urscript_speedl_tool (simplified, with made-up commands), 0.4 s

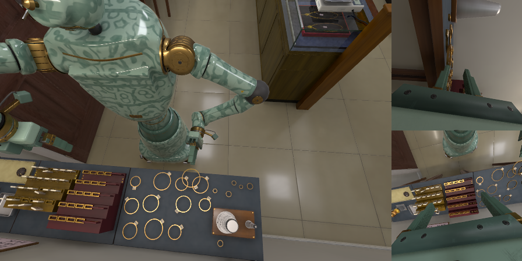R -444 468 160, 0 100 0, 100 0 -4, 110. L -47 767 188, -19 2 -98, -17 -99 1, 33. Base. Camera 1650, -3 92 40, 100 4 0

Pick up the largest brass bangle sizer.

right: speedl(in_tool([0.000, 0.000, 0.000, 0.00, 0.00, 0.00]), a=5)
right: rq_move(0)
left: speedl(in_tool([-0.001, -0.051, 0.014, 0.00, 0.22, -0.37]), a=5)
left: rq_move(186)
set_base([0.000, 0.000, 0.000])
